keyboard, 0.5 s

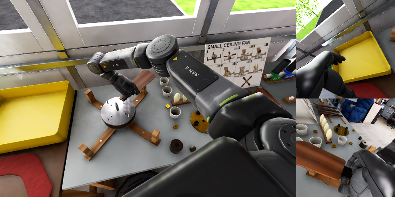R -82 529 451, 15 96 23, 83 0 -55, 13, tips 17 27 107, 17 65 108, 6 44 63, -10 42 56, -22 42 51. L -521 325 160, 0 100 0, 47 0 -88, 96, tips 15 12 123, 21 -106 124, 4 -106 125, -13 -107 122, -28 -104 102. Base. Head -28 52. Camera 649, 0 79 61, 100 0 0

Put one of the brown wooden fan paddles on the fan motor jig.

R> d1 f9 k1 q1 l2 x13
